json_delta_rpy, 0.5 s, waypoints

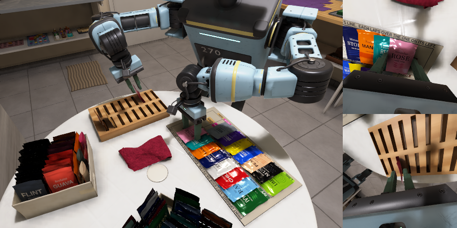R 471 -217 94, -23 12 -96, 85 -46 -26, 19. L 505 56 23, 7 13 -99, -48 -87 -14, 64. Base. Camera 991 267 570, -64 -39 -66, -52 85 0

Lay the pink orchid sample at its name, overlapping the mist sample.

{"right": {"position": {"x": -0.6, "y": 0.8, "z": 2.1}, "rotation": {"roll": -0.9, "pitch": -1.2, "yaw": 0.0}, "grip": 0.06}, "left": {"position": {"x": 0.7, "y": 1.5, "z": 4.0}, "rotation": {"roll": -0.2, "pitch": 0.2, "yaw": -0.2}, "grip": 0.71}, "base": {"forward": 0.1, "left": 0.1, "turn_left": 0.0}}
